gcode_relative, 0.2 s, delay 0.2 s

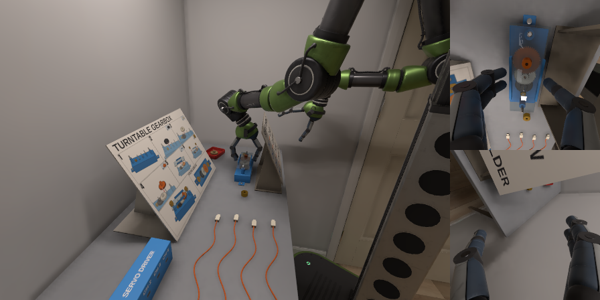R 357 -146 172, 68 19 -71, 68 18 71, 126, tips 0 -75 146, 12 74 147, -12 74 147. L 434 101 74, 0 0 -100, -87 -49 0, 60, tips 0 40 145, 12 -38 147, -12 -38 147. Base. Camera -22 749 443, 61 -69 -39, -75 -66 1

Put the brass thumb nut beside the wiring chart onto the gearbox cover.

T2 G91 G1 X1.4 Y13.6 Z17.7 A-0.2 B-1.9 C2.6 S60.9
